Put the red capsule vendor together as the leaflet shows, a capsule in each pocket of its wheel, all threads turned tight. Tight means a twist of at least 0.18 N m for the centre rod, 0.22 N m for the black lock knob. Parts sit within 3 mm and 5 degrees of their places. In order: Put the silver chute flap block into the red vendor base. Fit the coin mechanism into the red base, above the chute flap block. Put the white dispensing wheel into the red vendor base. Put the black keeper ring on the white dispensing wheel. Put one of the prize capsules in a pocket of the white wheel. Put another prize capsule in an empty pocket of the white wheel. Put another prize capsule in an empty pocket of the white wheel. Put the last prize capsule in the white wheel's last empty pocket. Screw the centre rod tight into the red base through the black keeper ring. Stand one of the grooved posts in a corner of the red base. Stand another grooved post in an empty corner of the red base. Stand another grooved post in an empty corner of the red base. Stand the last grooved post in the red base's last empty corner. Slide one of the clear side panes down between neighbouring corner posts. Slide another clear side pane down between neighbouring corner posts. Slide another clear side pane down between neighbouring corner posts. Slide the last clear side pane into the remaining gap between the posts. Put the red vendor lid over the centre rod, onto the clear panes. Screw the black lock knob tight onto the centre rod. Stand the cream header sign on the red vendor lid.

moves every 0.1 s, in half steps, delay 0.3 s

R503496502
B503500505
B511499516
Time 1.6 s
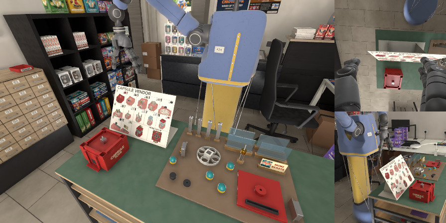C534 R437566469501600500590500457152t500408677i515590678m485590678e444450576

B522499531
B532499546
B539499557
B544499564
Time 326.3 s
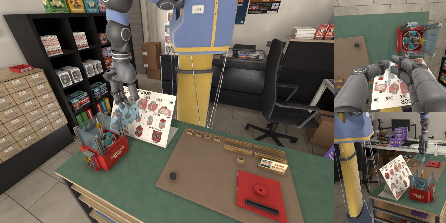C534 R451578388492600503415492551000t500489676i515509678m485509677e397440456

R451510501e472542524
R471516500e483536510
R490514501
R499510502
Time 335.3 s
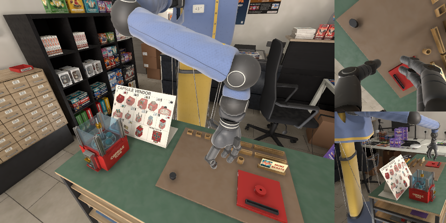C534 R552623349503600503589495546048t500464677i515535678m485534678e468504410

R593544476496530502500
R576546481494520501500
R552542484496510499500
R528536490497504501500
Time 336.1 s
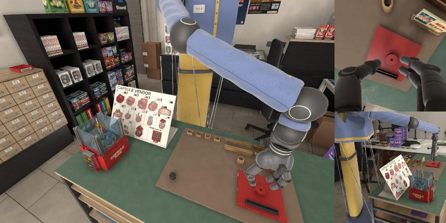C534 R590642338503600501600497496048t500464677i515535678m485534678e516519411

hold
hold
hold
hold
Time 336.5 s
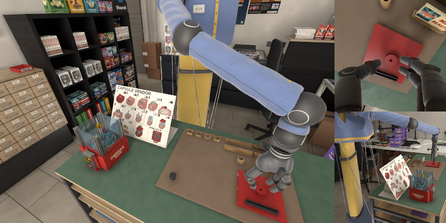C534 R590644338503600500600497496048t500464677i515535678m485534678e518521412

R499498504
hold
hold
hold
hold
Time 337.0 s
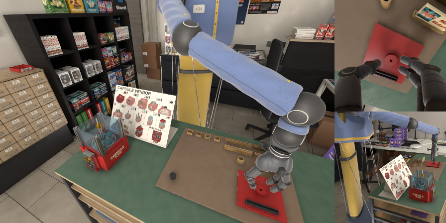C534 R590644338503600500600497496048t500464677i515535678m485534678e517521412

R501498503
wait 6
R503512502
R504528501499500502500
R503530502
R503520502499500502500
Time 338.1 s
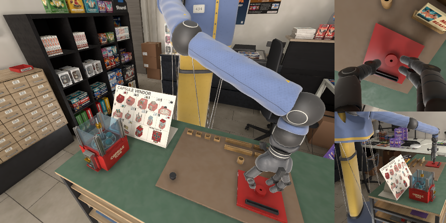C534 R590645338503600500600497496048t500464677i515535678m485534678e517521412

R501512503
R502506504t500505500i500495500m500496500
Rt500512500i500488500m500488500
Rt500512500i500488500
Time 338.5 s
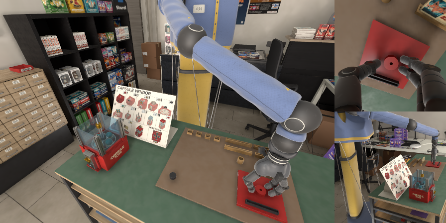C534 R591651338502600500600498496048t500464677i515535678m485534678e522524414

Rt500503499i500497499m500498499
Rt500511496i500491497m500493498
Rt500522490i500482493m500484494
R499494504t500529487i500477491m500479492
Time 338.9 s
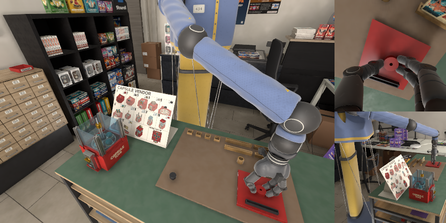C534 R590652338502600500600498496030t500473677i515527679m485526678e523524414

R495478504t500528487m500480492
R487460505500498500500t500529487i500476491m500478492
R471446512500496500500e447470481
R453438516500492500500e425464479
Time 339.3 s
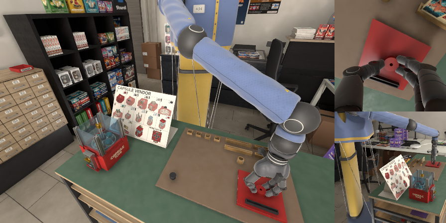C534 R590652338502600500600498496027t500476675i515525677m485524677e522525414

R429436522500484500500e400462481
R412438530503474499500
R398442533503462499500
R393446534503452499500
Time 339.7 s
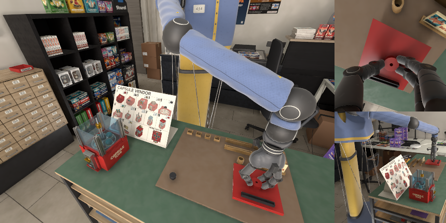C534 R582641340501600499600499501026t500476675i515525677m485524677e508518410

R389450536504442501500
R389452536503436502500
R389454536502434501500e397450513
R386454537503432499500e400446517
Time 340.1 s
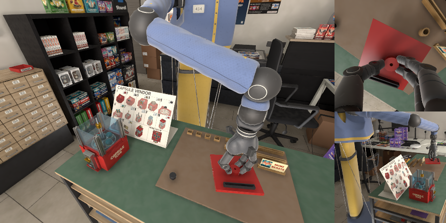C534 R560629348502600500595498532026t500476675i515525677m485524677e479510409

R386454537504430501500e402446523
R386454537504430501500e406448528
R389454536502430501500e407448534
R387454535502430501500e408448540
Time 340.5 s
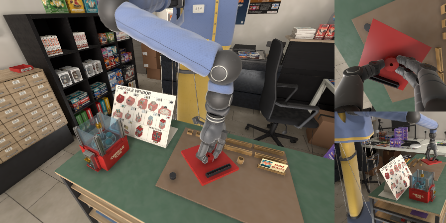C534 R535620356501600501567499574026t500476675i515525677m485524677e454498413

R386456537503430502500e412448545
R389454536503432499500
R389452536503432499500
R386454537502430501500
